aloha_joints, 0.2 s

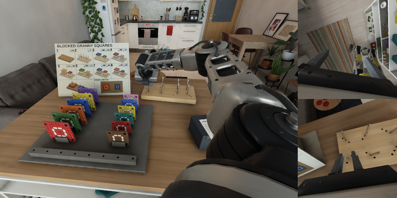R joints 99 68 -118 67 -114 59 -105, 511 -630 73, 27 -51 -82, -89 -46 -1, 26. L joints 114 83 -83 127 -68 112 -132, 290 330 241, 0 0 -100, 0 -100 0, 110. Torso joints 407. Base. Head -53 34. Camera 93 -71 448, 49 -66 -56, -80 -60 0
[1.985, 1.448, -1.453, 2.216, -1.193, 1.953, -2.296, 1.00, 1.728, 1.179, -2.055, 1.170, -1.990, 1.033, -1.841, 0.24, 0.407, 0.000, 0.000, 0.000, -0.932, 0.596]

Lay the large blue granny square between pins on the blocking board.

[1.985, 1.449, -1.453, 2.216, -1.193, 1.953, -2.296, 1.00, 1.737, 1.184, -2.053, 1.181, -1.993, 1.044, -1.842, 0.24, 0.407, 0.000, 0.000, 0.000, -0.930, 0.595]
